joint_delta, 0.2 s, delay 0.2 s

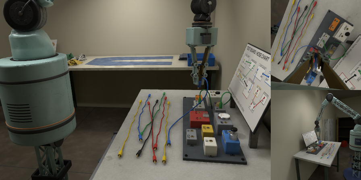R joints 73 47 107 -10 29 94, 215 -708 188, -10 3 -99, 37 -93 -7, 12. Torso joints 348. Base. Camera -886 -612 501, 93 18 -31, 17 -98 -5

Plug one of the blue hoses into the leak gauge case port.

R487535480131504792488 B500500500
